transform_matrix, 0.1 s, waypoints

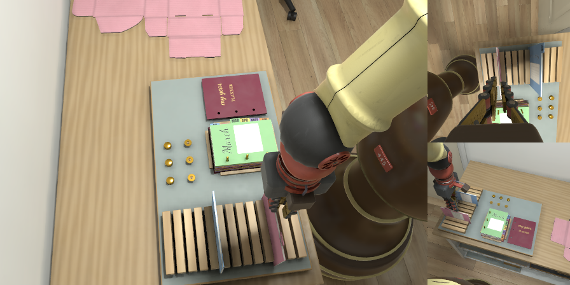R 497 51 946, -3 4 -100, 97 -23 -4, 8. Base. Camera 670 167 1555, -14 -40 -91, -95 30 1
matrix: 0.227 0.973 -0.031 0.497 0.973 -0.226 0.042 0.051 0.034 -0.040 -0.999 0.946; gripper: 0.008
base: 0.000 0.000 0.000

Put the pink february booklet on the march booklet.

matrix: 0.193 0.981 -0.012 0.498 0.981 -0.193 0.013 0.061 0.010 -0.014 -1.000 0.927; gripper: 0.009
base: 0.001 0.000 0.000
